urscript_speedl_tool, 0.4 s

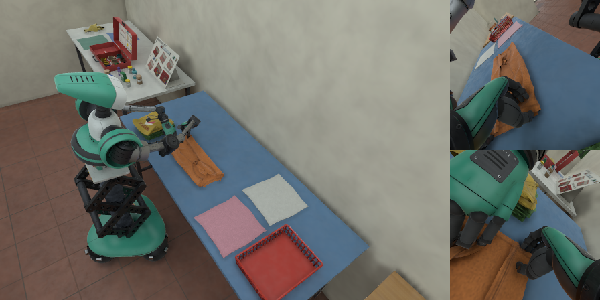R -175 1378 1534, 2 100 -1, -54 2 84, 30, tips 15 23 124, 21 69 125, 4 67 125, -13 68 122, -28 71 109. L -286 1377 1454, 4 100 -5, -59 6 81, 28, tips 15 -25 125, 21 -68 126, 4 -69 125, -13 -68 122, -28 -71 109. Base. Camera 1395, 5 70 71, 100 -7 0

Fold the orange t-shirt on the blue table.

speedl(in_tool([0.002, -0.013, 0.003, 0.00, 0.00, 0.00]), a=5) # right
rq_move(207) # right
set_thumb([0.000, 0.006, 0.000]) # right
set_index([0.000, -0.017, 0.000]) # right
set_middle([0.000, -0.012, -0.001]) # right
set_ring([0.000, -0.021, 0.000]) # right
set_little([0.000, -0.016, 0.000]) # right
speedl(in_tool([0.002, -0.013, 0.001, 0.00, 0.00, 0.00]), a=5) # left
rq_move(218) # left
set_thumb([0.001, -0.013, 0.000]) # left
set_index([0.000, 0.018, -0.001]) # left
set_middle([0.000, 0.014, 0.000]) # left
set_ring([0.000, 0.020, 0.000]) # left
set_little([0.000, 0.018, 0.000]) # left
set_base([0.000, 0.000, 0.000])
